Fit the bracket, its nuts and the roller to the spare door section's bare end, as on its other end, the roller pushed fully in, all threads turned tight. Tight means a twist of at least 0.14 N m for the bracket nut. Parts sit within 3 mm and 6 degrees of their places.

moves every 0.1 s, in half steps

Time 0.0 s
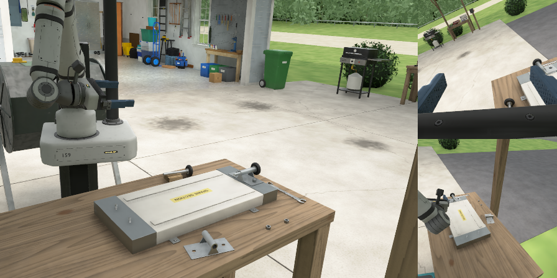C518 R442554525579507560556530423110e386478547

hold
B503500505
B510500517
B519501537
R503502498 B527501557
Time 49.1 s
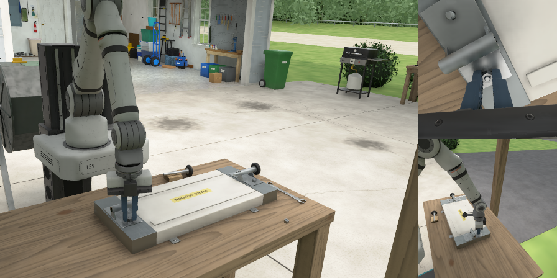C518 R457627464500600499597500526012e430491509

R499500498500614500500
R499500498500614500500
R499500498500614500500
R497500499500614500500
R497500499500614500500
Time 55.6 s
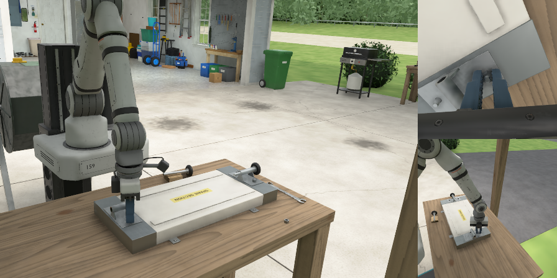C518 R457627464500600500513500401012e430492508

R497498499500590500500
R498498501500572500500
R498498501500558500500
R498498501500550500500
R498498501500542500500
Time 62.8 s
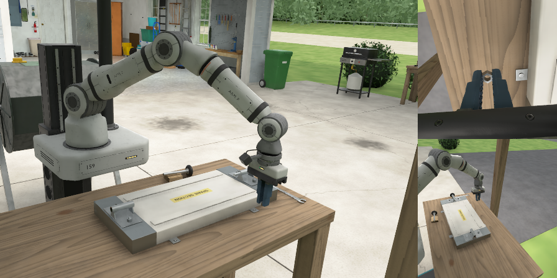C518 R549623490499600501439499579012e474517524

R398462493501492502500
R393466493501494502500
R390468492500494500500
R388472492500494500500
R387476490499494498500
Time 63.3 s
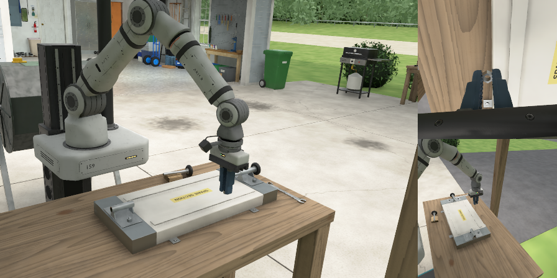C518 R518614487500600501433499575012e457498525

R385478491
R385482491497498499500
R385486491497498499500
R385492491497500499500
R384496489497502499500
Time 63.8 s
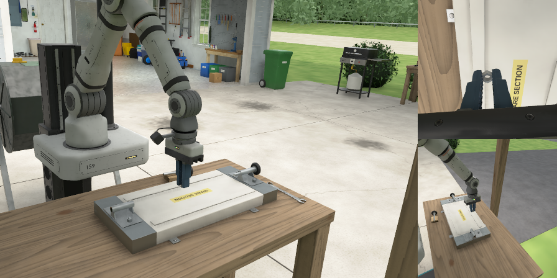C518 R487610484502600499432502573012e437485527

R384502489497504499500
R385508491497506499500
R388520492498506501500
R392530491499506503500
R405538493502506503500
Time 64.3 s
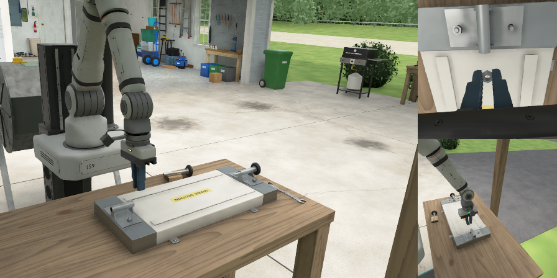C518 R457614481503600497435504576012e424480527

R420538496504506503500
R446532498502504503500
R470522499502502503500
R486512499
R493506499
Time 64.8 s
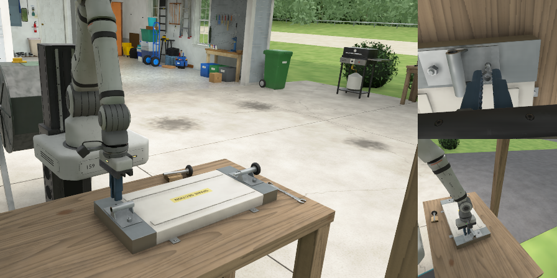C518 R444621480500600500438501578012e421482521

hold
hold
hold
R500500500
R500504500
R500506500
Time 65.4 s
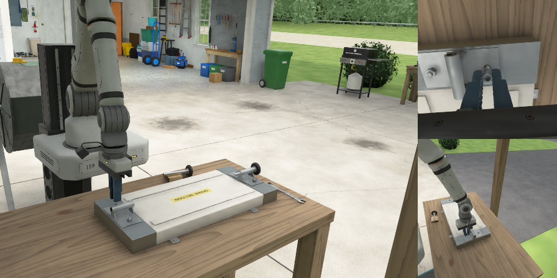C518 R443622481500600500438501578012e421482520

R500508500
R500510500
R500512500
R500512500
R500510500
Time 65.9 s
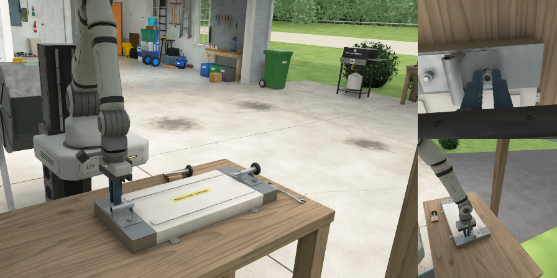C518 R443625480500600500438501578012e422484518

R500510500
R500510500
R500510500
R500500500
hold
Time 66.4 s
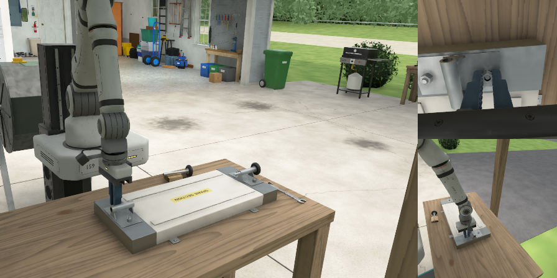C518 R443626480500600499438501578012e423484516

hold
hold
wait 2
R500500500500506500500
R500500500500542500500
R500500500500582500500
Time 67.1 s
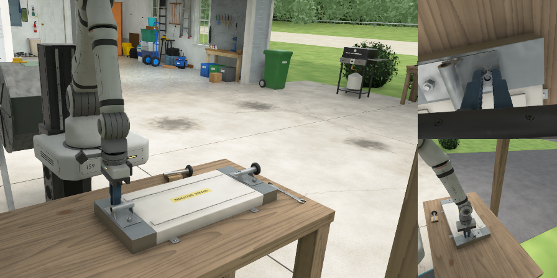C518 R443626480500600499448501585012e423484516

R500500500500600500500
R500500500500604500500
R500500500500604500500
R500500500500604500500
R500500500500604500500
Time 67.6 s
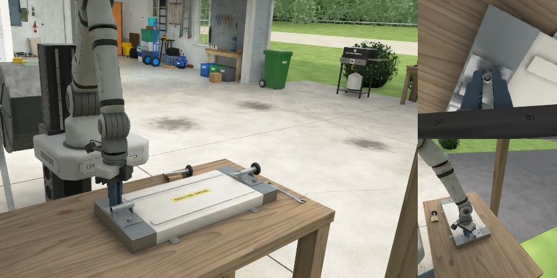C518 R443626480500600500547500588012e423484516

R500500500500604500500
R500500500500604500500
R499500498500604500500
R499500498500604500500
R499500498500606500500
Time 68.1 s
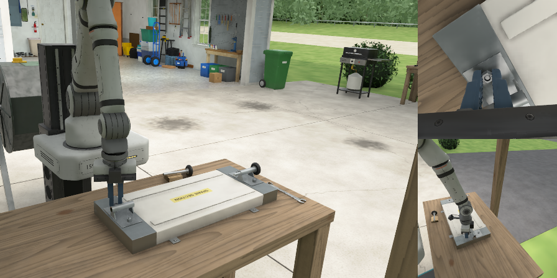C518 R444626481500600500599500512012e423485516

R499500498500606500500
R499500498500604500500
R499500498498604501500
R497500499498604501500
R497500499498604501500
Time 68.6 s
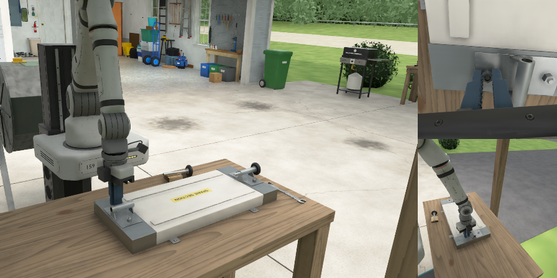C518 R444626481500600500566500425012e423485516

R497500499500604500500
R497500499500604500500
R497500499498604501500
R497500499498604501500
R497500499500604500500
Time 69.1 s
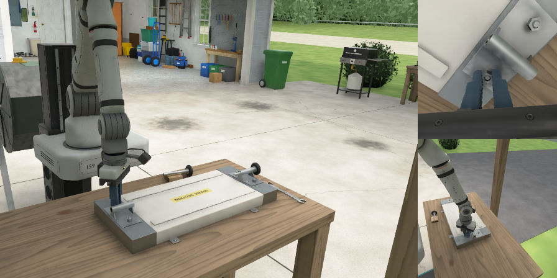C518 R444626480501600500477500403012e423485516

R497500499500606500500
R497500499500598500500
R498500501501562502500
hold
hold
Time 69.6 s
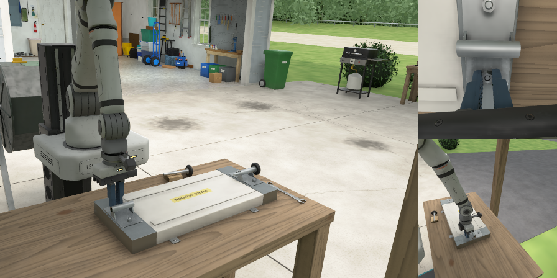C518 R444626480501600500428500431012e423485516

R498500501500500500500
hold
hold
R498500501500500500510
R498500501500500500509
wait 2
R500498500498492501500
